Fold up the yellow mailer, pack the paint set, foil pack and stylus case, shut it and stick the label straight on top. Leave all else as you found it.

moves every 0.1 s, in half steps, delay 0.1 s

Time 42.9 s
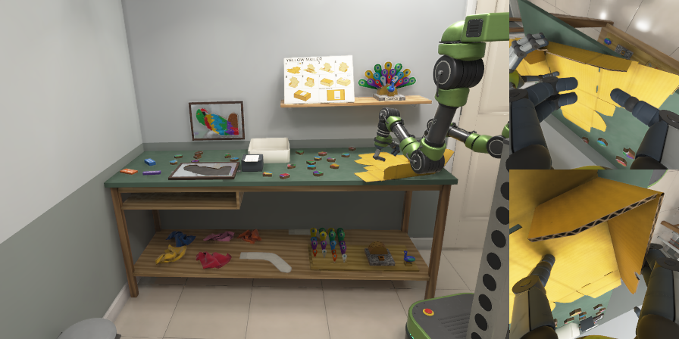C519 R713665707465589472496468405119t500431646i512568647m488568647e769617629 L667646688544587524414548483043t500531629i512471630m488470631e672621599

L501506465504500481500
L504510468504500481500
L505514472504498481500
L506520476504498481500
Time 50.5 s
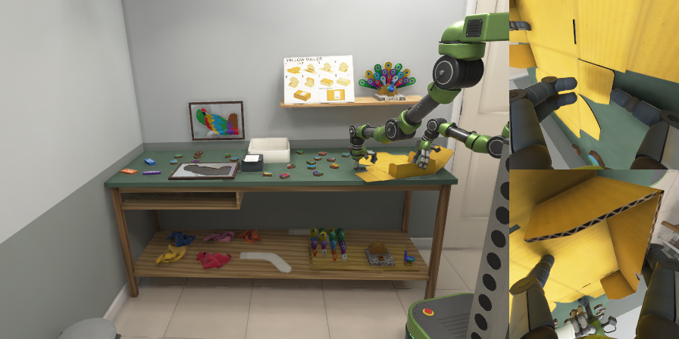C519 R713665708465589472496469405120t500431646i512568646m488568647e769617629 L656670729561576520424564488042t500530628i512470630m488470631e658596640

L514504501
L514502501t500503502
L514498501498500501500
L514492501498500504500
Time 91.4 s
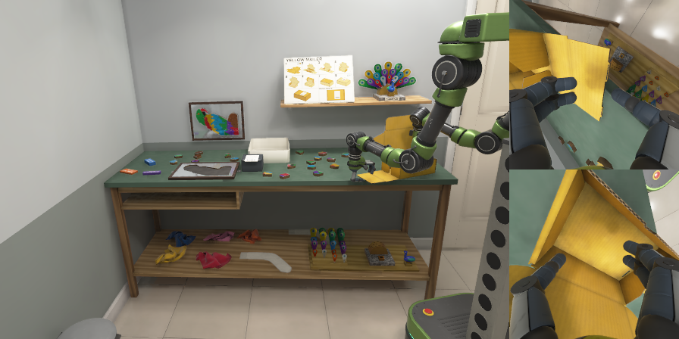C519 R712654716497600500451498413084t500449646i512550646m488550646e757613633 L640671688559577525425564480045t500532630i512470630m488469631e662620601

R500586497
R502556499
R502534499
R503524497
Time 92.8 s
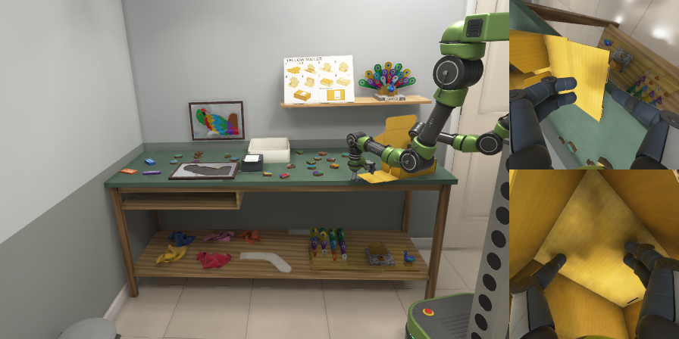C519 R712671716498600500456499410084t500450645i512551646m488551646e758614632 L640670687559577526425563480045t500532630i512470630m488469631e662620601

Rm500498501 L501500504
Rt500498501i500499503
Rm500497501 L501500504
Ri500498502
hold
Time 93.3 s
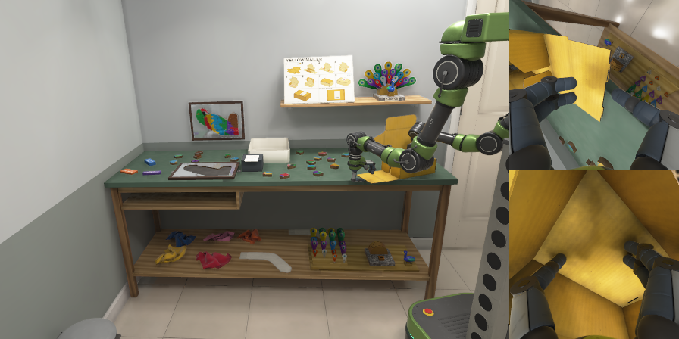C519 R712670716498600500456499410084t500449645i512550647m488550647e758613632 L640670688559577526425563480045t500532630i512470630m488469631e662620602

hold
R500530497498500501500 L502494509499500498500
R500528497497500503500 L504490517499502498500
L503492534
R502528499497500503500 L501498544
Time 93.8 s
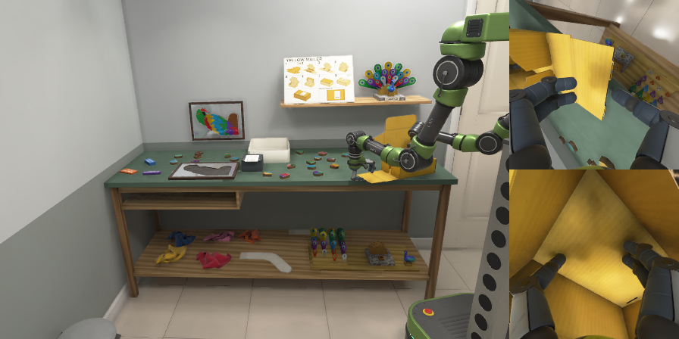C519 R712670716498600499456499410084t500449645i512549647m488549647e757613632 L640669690559577525426564480045t500532630i512470630m488469631e661619604

L500502540
L500504528
Ri500500501m500499500 L500508516
L502508509
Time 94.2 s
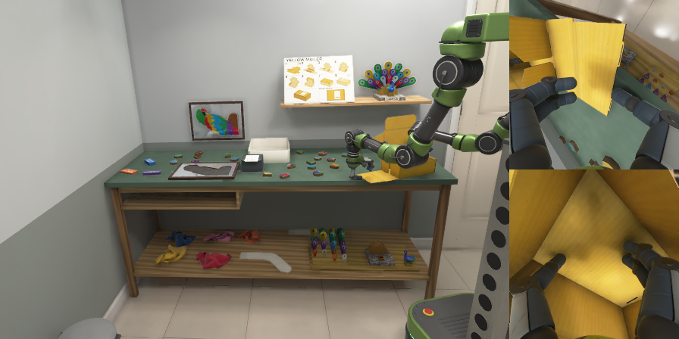C519 R712670716498600499456499410083t500449645i512549647m488549647e757613633 L640669695559577525426564480045t500532630i512470630m488469631e659617608

L507508505
L511504504
Rm500500499 L515504506
L518502506
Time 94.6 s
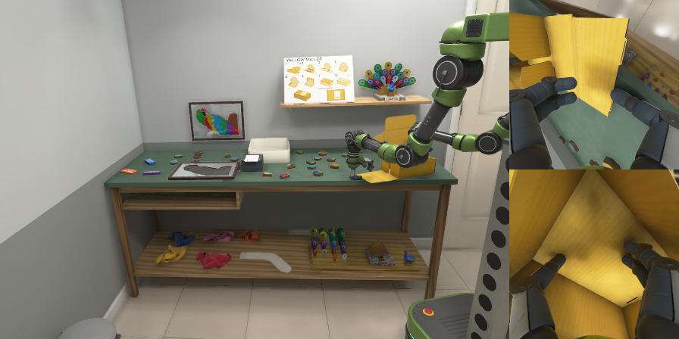C519 R712670716498600500456499410083t500449645i512550647m488549647e757613633 L641670696559577525425564480044t500530629i512470630m488469631e660617609

L517502504
Ri500501501m500501500 L517502504
L515496506500500500500
L515490506498500504500
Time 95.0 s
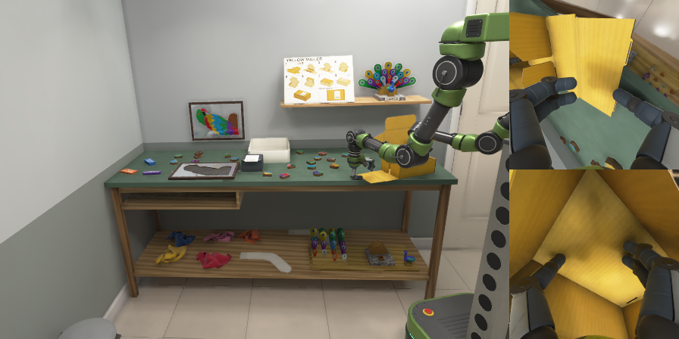C519 R712670716498600499456499410084t500448645i512549647m488549646e757613633 L642670696558577525425563480047t500534629i512470630m488469631e660617609

L517482504498500507500t500496500
Rt500500501 L518474506496500511500t500494499
Ri500502500 L521468506495500512500t500492499
L528464508494502515500t500491498
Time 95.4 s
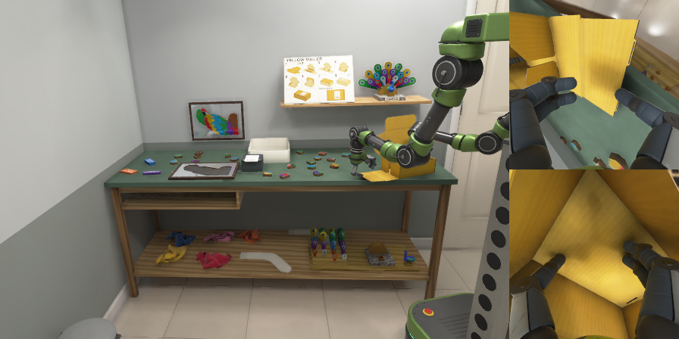C519 R712670717498600499456499410084t500448645i512549647m488550646e757613633 L643665697553582523421557478050t500537631i512470630m488469631e662617609

L532464510494502518500t500490498
Rt500501501i500503501 L539464512493502519500t500489498
Rt500502501i500504501 L546466514491500521500
Rm500501500 L553470516491500521500t500490498
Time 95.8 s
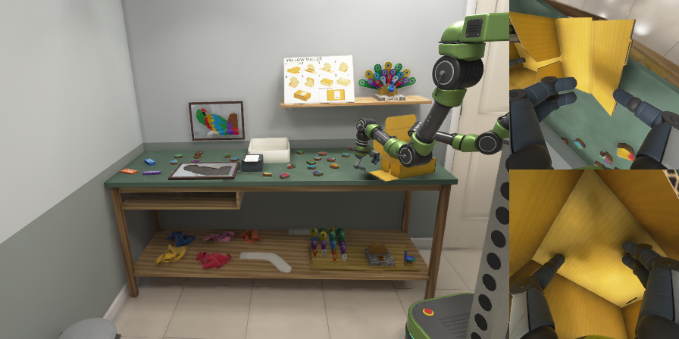C519 R712671717498600500456499410085t500447646i512548646m488549646e757613632 L647658698542589520414546477045t500532629i512470630m488469631e665616611

Rt500503501i500505501 L555478516491500521500t500492499
L550484513494500518500
Rt500503501i500505501 L519482504498500501500t500498501
Rt500503501i500505501 L482484494506500482500t500501502
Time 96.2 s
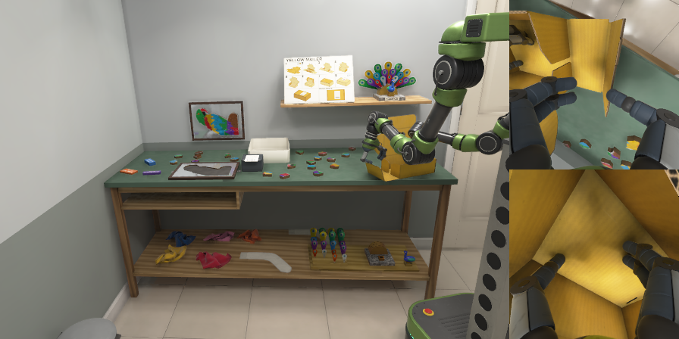C519 R712671717498600500456499410084t500448646i512549646m488550646e757613632 L654655701532593516410535475037t500524627i512470630m488469631e668616614

Ri500505501 L442504484511500467500t500505502
L422536477513500460500t500506501
Ri500505501 L428570477512500458500
L449584483512500461500t500503500
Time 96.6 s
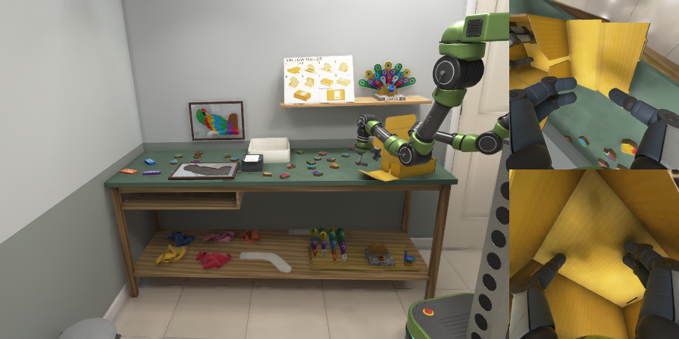C519 R712670717498600500456499410084t500448646i512549646m488550646e757613632 L646657698549585521418553478042t500529629i512470630m488469631e664616612

Rt500503500 L488574495509498471500
L524548506507498484500
Ri500506501 L555520516509500495500
L569500520513500502500
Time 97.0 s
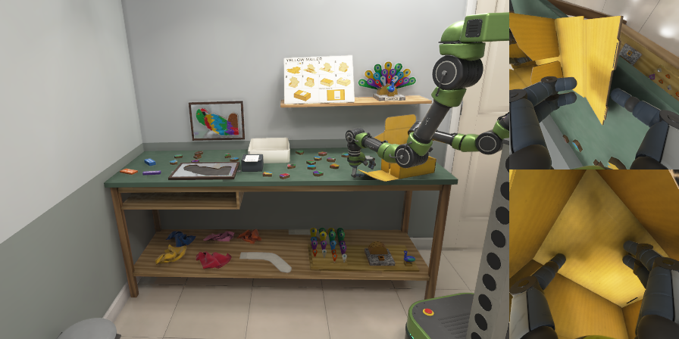C519 R712671717498600500456499410084t500449645i512550646m488550646e757613633 L644668697562574526428567481044t500531629i512470630m488469631e660617609

L571480519515500508500
L565462518513500510500
L557444515509500508500
Rt500503501 L549436514504500505500
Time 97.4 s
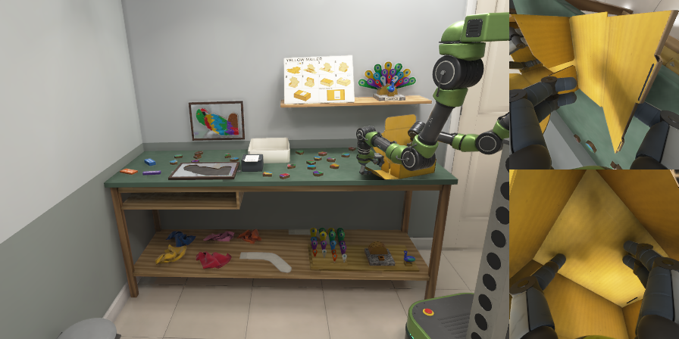C519 R712671717498600499456499410084t500449645i512550647m488550646e757613633 L656664701559575532425565486045t500532629i512470630m488469631e665619605

L550434513501500504500
L554438514
L561446516498500504500
L564456517t500498500
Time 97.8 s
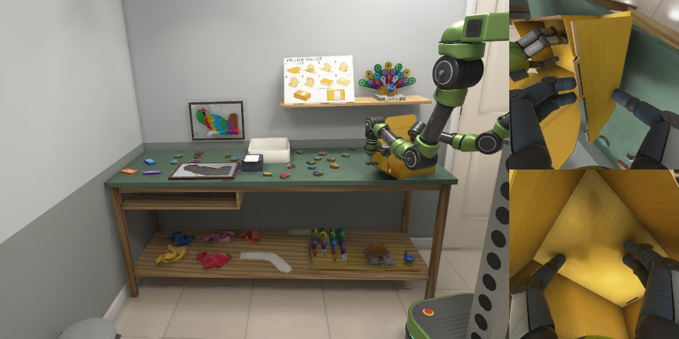C519 R712671717498600499456499410084t500449645i512550647m488550646e757613633 L665652704556576533423562487045t500532629i512470630m488469631e668619607

Ri500506500 L565468518497498503500
L562478518
Rt500503502 L558486516498500501500
L544488512
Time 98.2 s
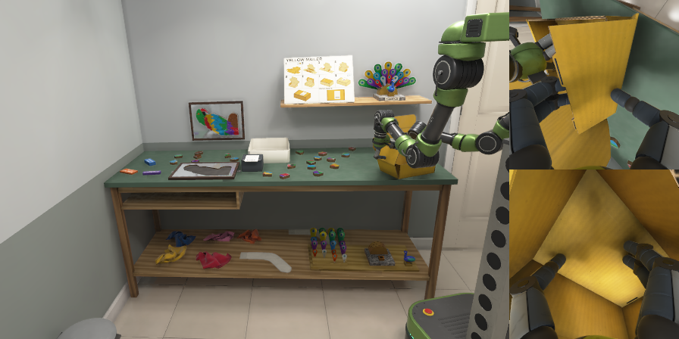C519 R712671717498600500456499410084t500449645i512550646m488550646e757613633 L675647706554577532422561485044t500530629i512470630m488469631e671618609

L501480492
L449468470
Ri500506501 L410474459502500496500
L390488457502502490500
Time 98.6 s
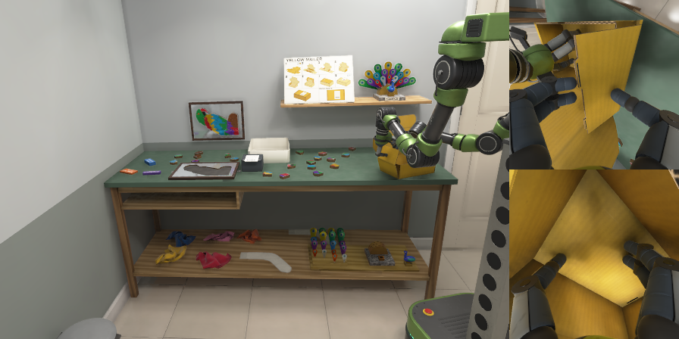C519 R712670717498600501456500410084t500449646i512550646m488550646e757613632 L673643704554578532422561486044t500531629i512470630m488469631e671618609

L384504459502502487500
L384516462504502486500t500501500
Rt500503500 L388532464504502486500
L398550469504502486500
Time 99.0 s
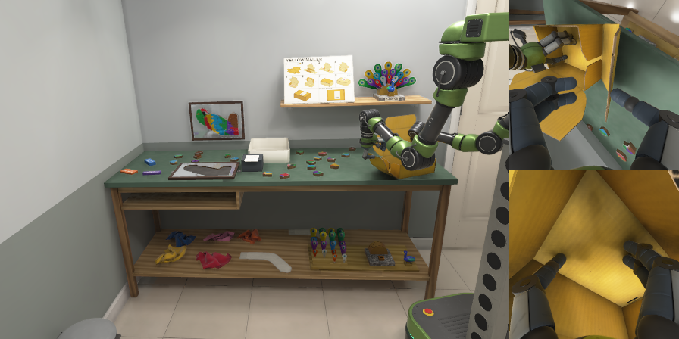C519 R712670717498600500456499410084t500449646i512550647m488550646e757613633 L654644697561572533427567488044t500531629i512470630m488469631e665619606

L426572484504502489500
L457586499504502492500
Ri500507500 L484568506
hold
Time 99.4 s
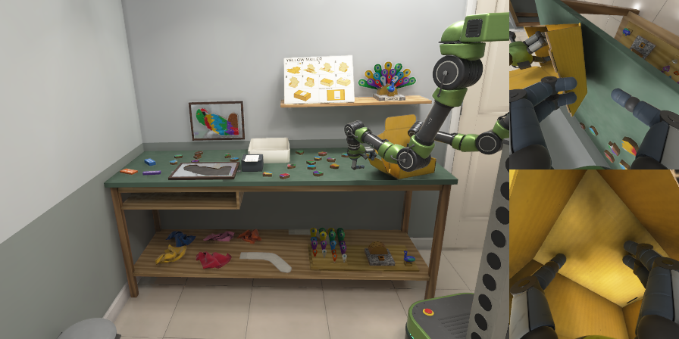C519 R712670717498600500456499410084t500449645i512550647m488550646e757613633 L641657694566567533432572491044t500531629i512470630m488469631e660618604

L500512503
Rt500502501i500506500 L501502502
hold
hold
Rt500502501 L519500504500500497500
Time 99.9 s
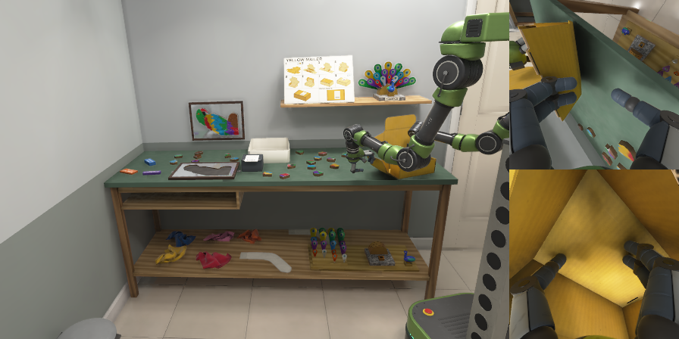C519 R712671717498600500456499410084t500449645i512550646m488550646e757613633 L641658695566567534431572491044t500531629i512470630m488469631e660619604

L539498509502500496500
R502528490t500502501 L556496513502502493500
L558496513502502493500
L558496513502502493500
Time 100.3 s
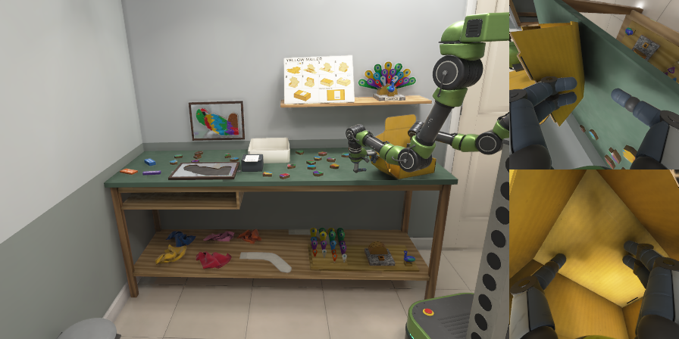C519 R712671717498600500456499410084t500449645i512550646m488550646e757613633 L646658696568565534433574491044t500531629i512470630m488469631e661619603

L558496513502500493500
L558494516502500493500
L558494516502502493500t500501500i500499500m500499499
L557492517502502493500
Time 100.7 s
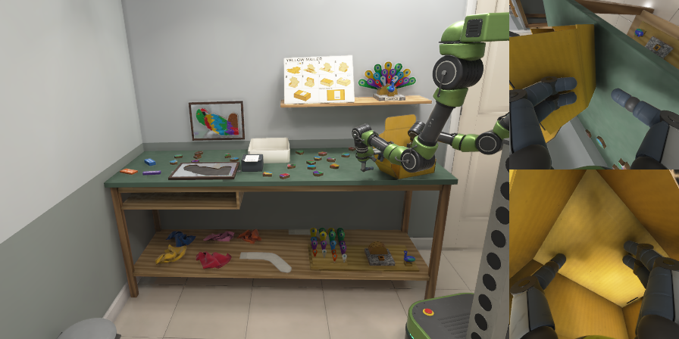C519 R712671717498600500456499410084t500449645i512550646m488550646e757613633 L657657698570562534436576493044t500531629i512470630m488469631e664620603

L557492517502502493500
L558490519i500499500
Rt500502501 L558490519502500496500t500501500
L558492519i500498500
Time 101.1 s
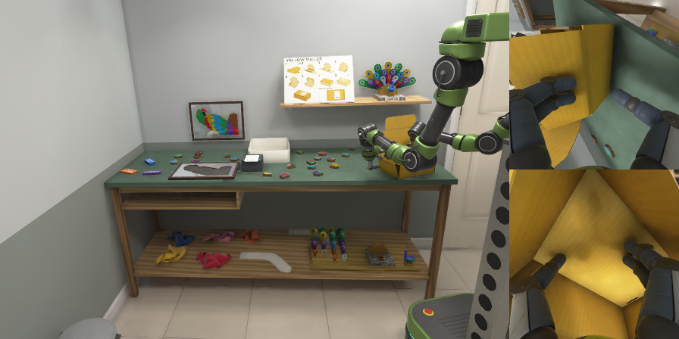C519 R712671717498600500456499410084t500449645i512550646m488550646e757613633 L666656701573559534439579494046t500532629i512469630m488469630e666620603

L557494517500500500500
L553496516496498511500i500497501m500499501
L547498515491496523500
L536504514486494533500
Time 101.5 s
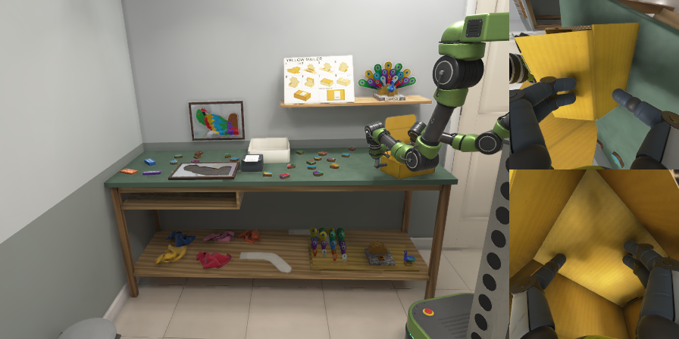C519 R712671717498600500456499410084t500449646i512550646m488550646e757613633 L676654704572560534438578494047t500533629i512469629m488468630e669620604

Ri500507501 L523510512481494540500i500497502
L513516510480494541500
L508524506477494538500i500500501
L504538505479496525500t500499500i500501501m500501500
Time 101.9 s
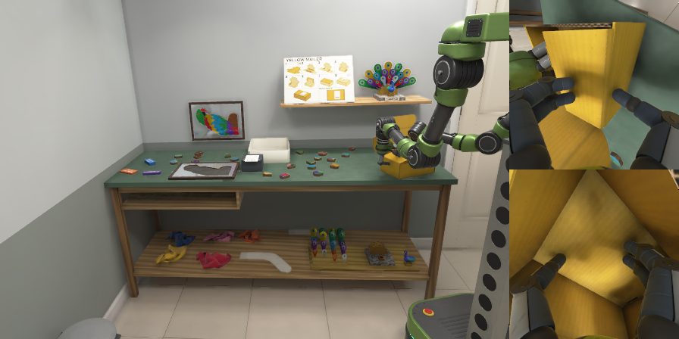C519 R712670717498600500456499410084t500449646i512550647m488550646e757613633 L680656706557576530424563485048t500533629i512467630m488468631e672618609

L503550503482498516500t500500501m500503499
L498560501487498506500t500496499i500504499
L497560500490498501500
L494546500t500496499i500504499m500502500
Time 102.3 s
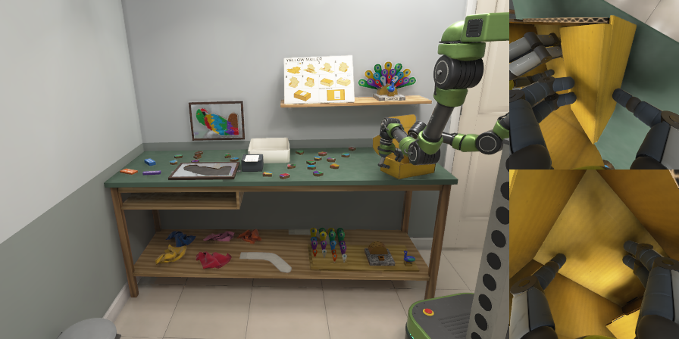C519 R712670717498600500456499410084t500449646i512550647m488550646e757613633 L680664707547586521418551477045t500531629i512468630m488470630e674616614

L494528500i500503500m500503500
L493514498t500498500
L493510498t500498500i500503500m500503499
L493508498t500497500i500504500m500504499
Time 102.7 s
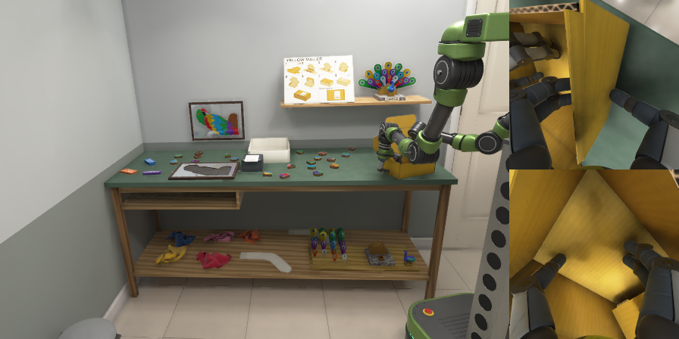C519 R712670717498600500456499410084t500449646i512550647m488550646e757613633 L680669707548586520418552475040t500528628i512471630m488471630e674616614

L493508498t500497500i500504500
Ri500507500 L493506498t500496499i500505500m500504500
L493506498t500495498i500505499m500504499
L493506498t500495498i500505499m500505499
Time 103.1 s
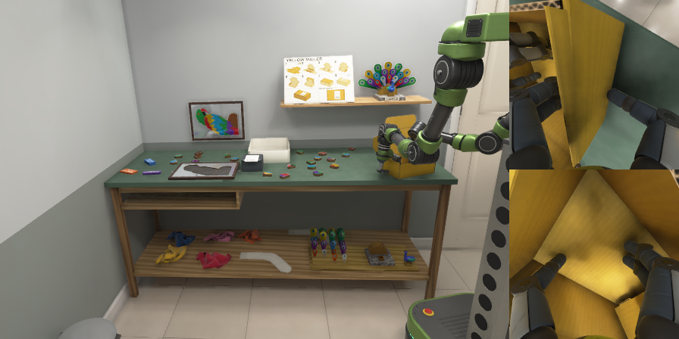C519 R712670717498600500456499410084t500449646i512550647m488550646e757613633 L679670706548586520418552475034t500525628i512474630m488474629e673616614

L490506498t500495499i500506499m500505499
Rt500501500 L489506496i500507499m500506499
L489508496t500496499m500507498
Lt500496499i500508498m500507498
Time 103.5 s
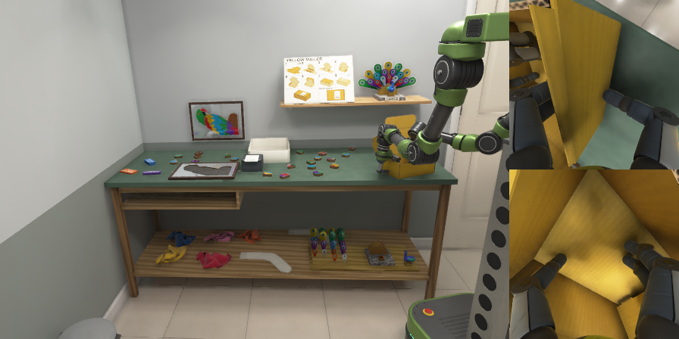C519 R712671717498600500456499410083t500450645i512551646m488550646e757613633 L678670706548586520418551475025t500519626i512477630m488477629e673616613

Rt500500501i500505500 Lt500495499i500508498m500507498
Lt500495499i500508498m500507498
Rt500499501 Lt500495498i500508498m500508498
Lt500494498i500508498m500508498
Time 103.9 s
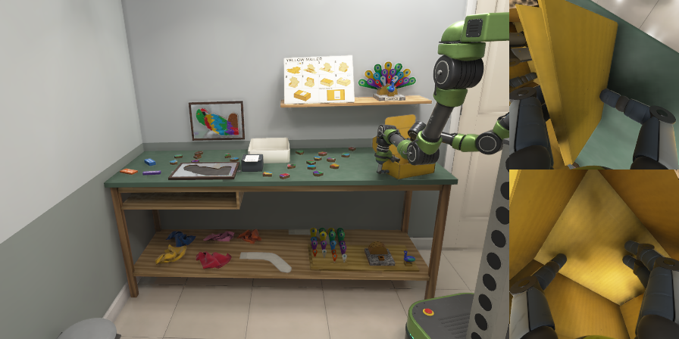C519 R712671717498600500456499410083t500450645i512551646m488550646e757613633 L677671706548586520418551475017t500515626i512481629m488481629e673616613

Lt500494498i500508498m500507498
Rt500499501i500505501 Lt500493497i500507498m500507498
Ri500504501 Lt500492497i500507498m500507498
Lt500491496m500507498
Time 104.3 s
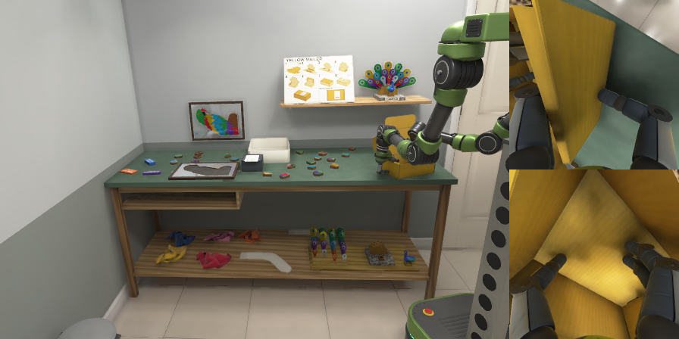C519 R711671717498600500456499410083t500450645i512551646m488550646e757613632 L677671706547586520418551475010t500513626i512486628m488486628e673616613

Rt500499501 Li500506498
Rt500499501 Lt500490495i500507498m500507498
L501500502t500489494i500508497m500508497
L501506502
L501514502t500488493i500509496m500509496
L501520502i500510496m500510496
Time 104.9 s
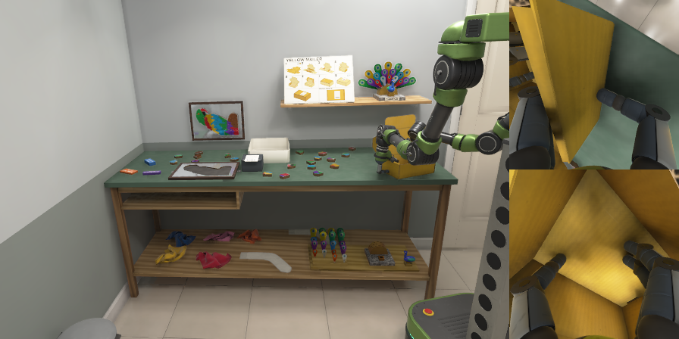C519 R711670717498600500456499410084t500449646i512550647m488550646e757613632 L676671705547586520418551475007t500512626i512487629m488487629e673616613

L504526502t500488492m500510495
L504530502t500488493i500511495m500511495
L504534502
L504536502i500513494m500513494
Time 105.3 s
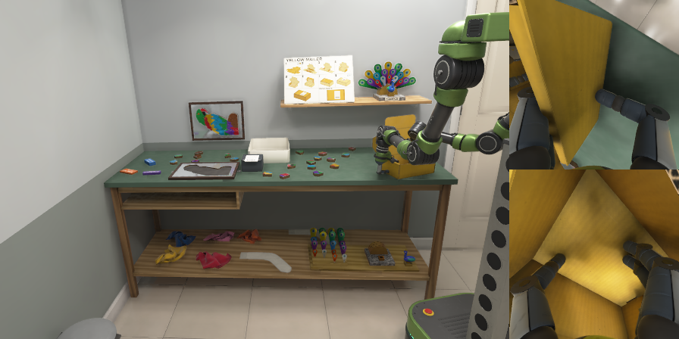C519 R711670717497600500456499410084t500448646i512549647m488550646e757613633 L676672705547586521417551476006t500510624i512487629m488487629e673616613

L504538502
Ri500507500 L504540502
Rt500501500 L504540502
Lt500489496i500515493m500514493
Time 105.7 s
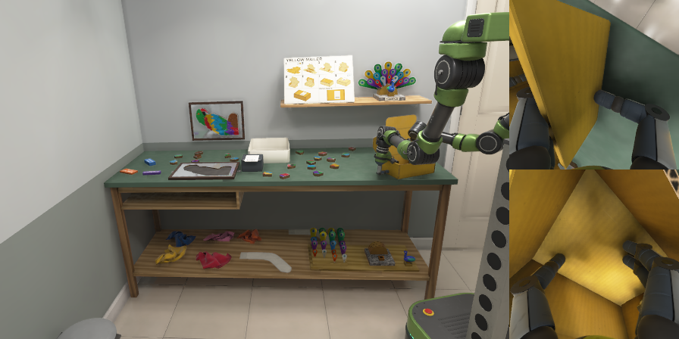C519 R711670716497600500456499410084t500448646i512549647m488550646e757613633 L676673705546586521417550475005t500508621i512486629m488486629e673616614

hold
Ri500508500
Rt500502500
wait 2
R502530496494502500500 L504528502t500494498i500508497m500508497
R500534497t500502501 L504518502t500501500i500501500m500501500
Rt500502501 L504508502i500499500m500499500
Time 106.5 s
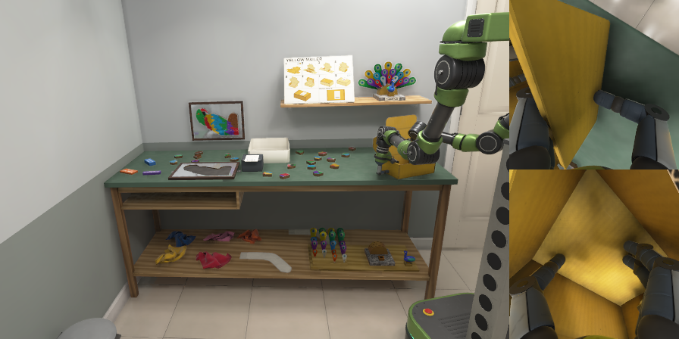C519 R711671717497600500456499410084t500448645i512550646m488550646e757613633 L676673705546587520417550475005t500508621i512486629m488486629e673616614

R502534496494500502500t500502501 L503496500t500503500i500498500m500498500
Ri500506501 L501488502t500504501i500497500m500497500
Rm500499500 L500480500t500510503i500491500m500491500
Rt500500502i500504501 Lt500520507i500484501m500484501
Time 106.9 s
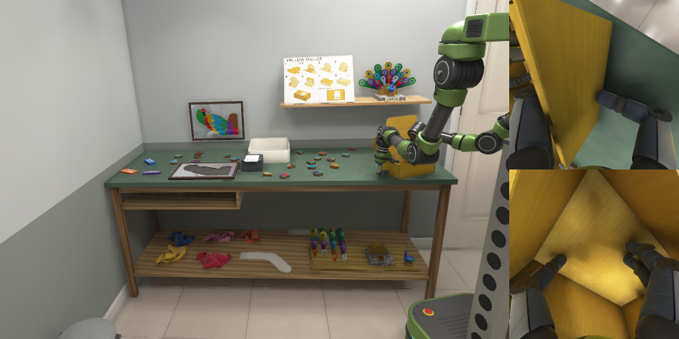C519 R712671717498600500456499410084t500450645i512552646m488551646e757613633 L676672706547586520418551475010t500511622i512484629m488484629e673617613

Rt500499502 L501490502
Ri500503501 L510482505t500513504
R499534493 L519468507
Rt500498501i500503500 L519454507501500502500t500503501
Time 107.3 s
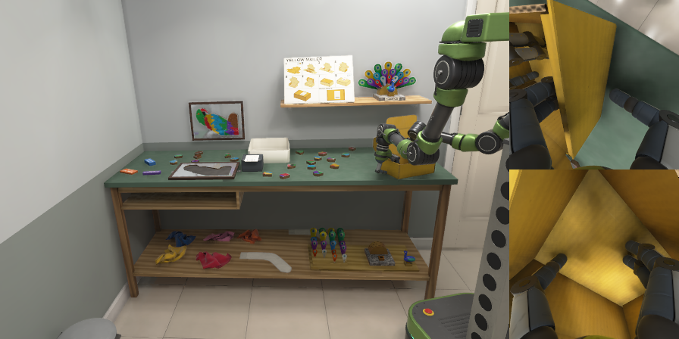C519 R712670717498600500456499410084t500450646i512552647m488550646e757613633 L677669705548586520418551475043t500530628i512469630m488470630e673616613

Ri500502500 L512448505504500502500
L501446502507500502500
Rt500498501i500502501 L492442496508500504500t500505506i500496506m500496506
R504534492493500504500i500501501 L486426493508500506500t500513516i500492515m500491515
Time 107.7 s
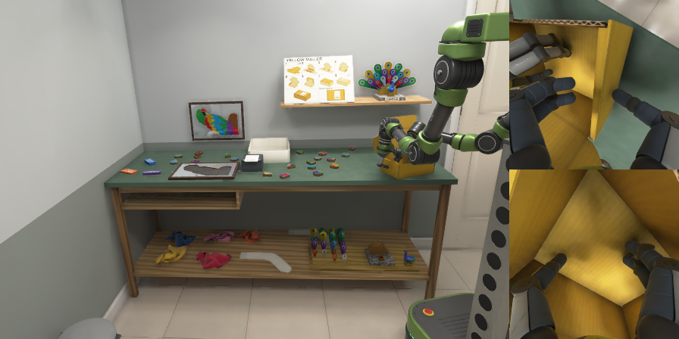C519 R711671717498600500456499410084t500450646i512552646m488550646e757613633 L679660706547586522417551476047t500533629i512468630m488468630e674616613

Rt500498501 L480412488508498509500t500513514i500486514m500486514
Rt500498501 L459422482508494506500
Ri500501501 L431448477508488504500t500507503i500491504m500492504
L405478478506486498500
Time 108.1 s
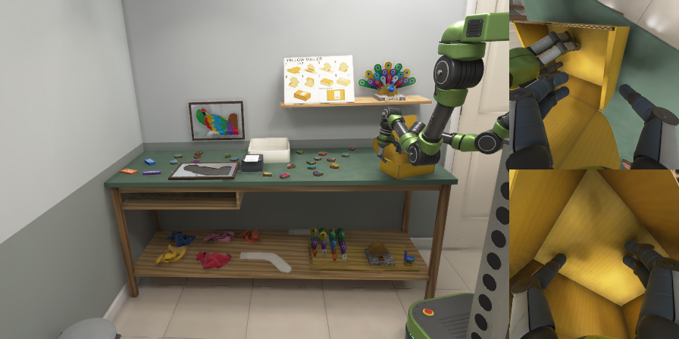C519 R711670717498600500456499410084t500449646i512551646m488550646e757613633 L675646704542586528415549478074t500546644i512455645m488455645e673617612

L391496482505484493500
Ri500501501 L386506492505482490500m500499500
L386510502505480490500
Rt500498500i500500501 L394512527505478490500
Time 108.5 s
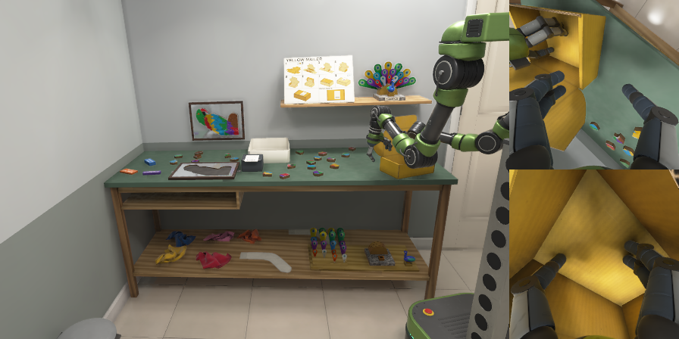C519 R711670717498600500456499410084t500449646i512551647m488550646e757613633 L657644701542584535419552472084t500551645i512450647m488450647e668618609

L408516552505478490500
L435518581505476490500
L471520596505478490500
L521516590505482493500
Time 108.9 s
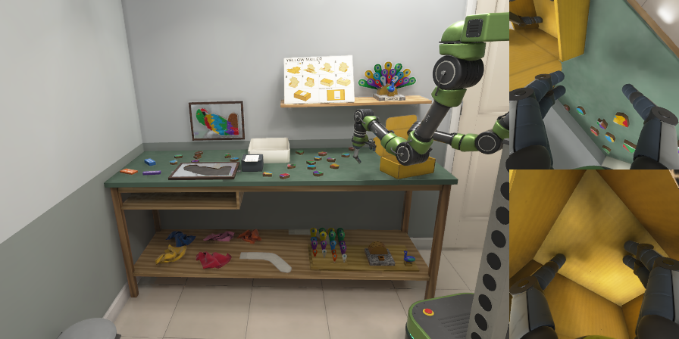C519 R711671717498600500456499410085t500449645i512550647m488550646e757613633 L641646708542580543427558464084t500551645i512450647m488450647e661615614

L560510567503488497500
L562504518503496500500
Rt500498501 L545502470501502502500
L530502440500508500500
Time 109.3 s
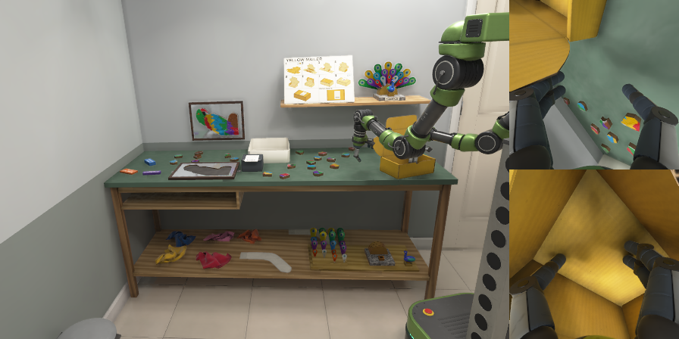C519 R711671717498600500456499410084t500449645i512551647m488550646e757613633 L646648720541578548432561459084t500551645i512450647m488450647e662611621

Ri500499501 L530500433500510503500
L542500444503512503500
L556500458504514505500i500500499
L568500482507516505500
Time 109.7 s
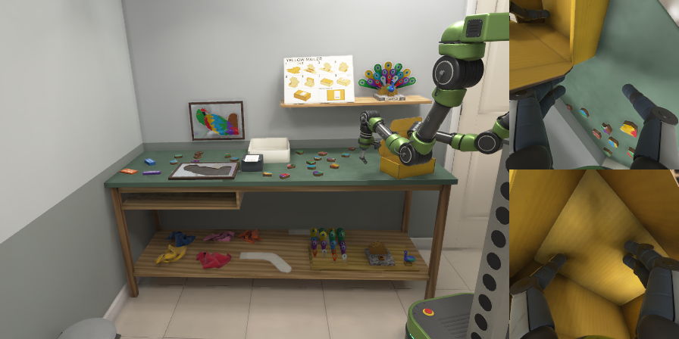C519 R711671717498600500456499410084t500449645i512551647m488550646e757613633 L653648709542578546429560464083t500551645i512451647m488450647e667618609

Rt500498502 L572500502511516507500i500498499
L570502524515514508500
L564502538516514510500i500496500
Rt500499501 L553502550516514510500i500496500
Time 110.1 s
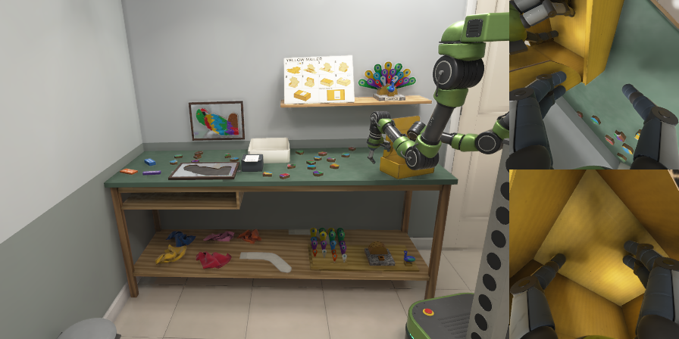C519 R711670717498600500456499410085t500449646i512550647m488550646e757613633 L663647708543577547424560473083t500551645i512452646m488450647e670619606

Rt500499500i500499500m500499500 L544502558515512508500i500499500
Rt500504500i500496501m500495501 L529500562511510507500m500494500
Rt500510500i500492501m500492501 L518500561508508506500m500493500
Rt500511500m500492500 L508498556507506505500m500493500
